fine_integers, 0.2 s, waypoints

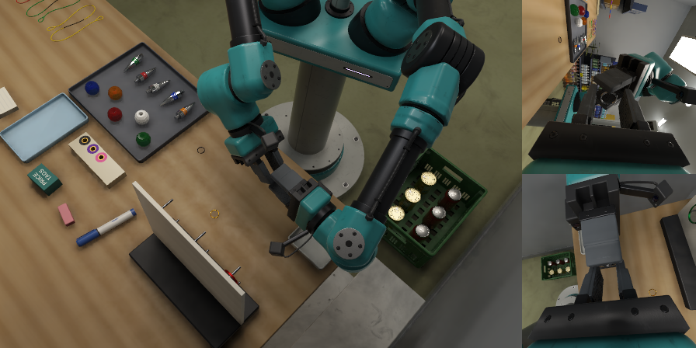R 687 49 162, 30 64 -71, 91 -42 0, 24. L 699 71 168, -42 -91 0, 0 0 100, 37. Camera 1118 165 972, -45 -15 -88, -38 92 4
68737,4876,16241,-21700,-13860,-8972,2371,69880,7098,16834,15414,-3395,-3347,3673

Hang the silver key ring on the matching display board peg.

68757,4765,16236,-21697,-13862,-8982,69,69992,7282,16846,15459,-3400,-3342,3745
